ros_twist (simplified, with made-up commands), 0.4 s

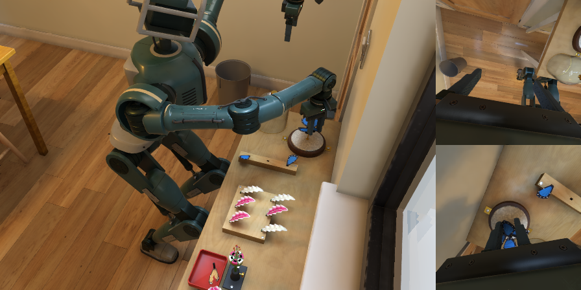R 541 54 105, 4 -2 -100, -73 -68 -1, 25. L 357 421 248, 0 0 -100, 0 -100 0, 110. Base. Camera 570 -1022 1084, -23 66 -72, 94 34 0

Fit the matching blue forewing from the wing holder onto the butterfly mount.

right_twist: {linear: {x: 0.000, y: -0.001, z: -0.030}, angular: {x: 0.00, y: 0.00, z: 0.00}}
right_gripper: {position: 0.022}
left_twist: {linear: {x: 0.000, y: 0.000, z: 0.000}, angular: {x: 0.00, y: 0.00, z: 0.00}}
left_gripper: {position: 0.110}
cmd_vel: {linear: {x: 0.000, y: 0.000}, angular: {z: 0.000}}
